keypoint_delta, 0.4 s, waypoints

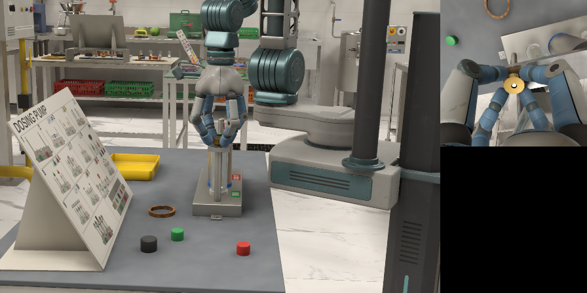R 5 284 1253, 0 100 0, 87 0 49, 30, tips 0 -25 157, 25 0 157, 0 25 157, -24 0 157. Base. Camera 463, 1 24 97, 100 -3 0

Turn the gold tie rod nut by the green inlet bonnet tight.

R500500500519500511481500489t500514494i480500491m500479491r520500491 B500500500
